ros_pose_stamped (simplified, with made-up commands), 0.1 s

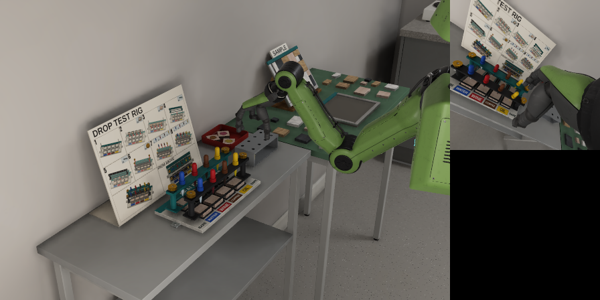R 583 -237 219, 0 0 -100, 95 -31 0, 80, tips 15 -1 124, 24 94 126, 6 95 126, -10 40 66. Base. Camera 176 1235 972, 28 -84 -47, -95 -32 0
pose: {position: {x: 0.5833, y: -0.2374, z: 0.2186}, orientation: {x: -0.808, y: -0.589, z: -0.001, w: 0.001}}
gripper: {position: 0.0802}
thumb: {thumb_x: 0.0146, thumb_y: -0.0007, thumb_z: 0.1244}
index: {index_x: 0.0236, index_y: 0.0944, index_z: 0.1257}
middle: {middle_x: 0.0062, middle_y: 0.0946, middle_z: 0.1255}
ring: {ring_x: -0.0100, ring_y: 0.0400, ring_z: 0.0662}
base: {forward: 0.0000, left: 0.0000, turn_left: 0.000}

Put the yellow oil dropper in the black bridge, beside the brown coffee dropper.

finished: true
